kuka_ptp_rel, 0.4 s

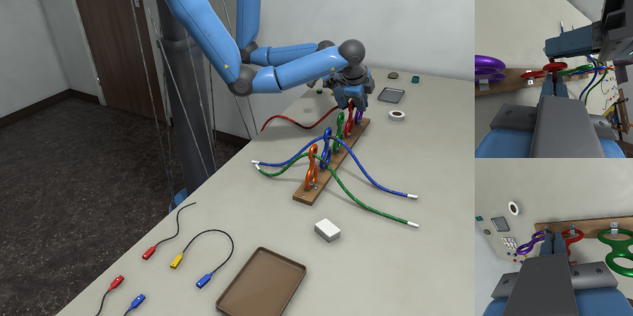R joints -27 23 87 19 -92 34, 540 103 896, 12 43 -89, -3 -90 -44, 8. L joints 5 -13 116 44 -68 -16, 477 107 884, 57 -60 -57, -30 -79 53, 8. Torso joints 675. Base. Camera 813 -991 1442, -48 67 -56, 83 55 -6

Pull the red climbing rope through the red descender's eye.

R: PTP_REL {A1 0.01, A2 -0.08, A3 0.11, A4 0.01, A5 -0.02, A6 0.00}
R: GRIP(0.0)
L: PTP_REL {A1 -0.10, A2 -0.14, A3 0.18, A4 -0.22, A5 0.21, A6 0.29}
L: GRIP(24.4)
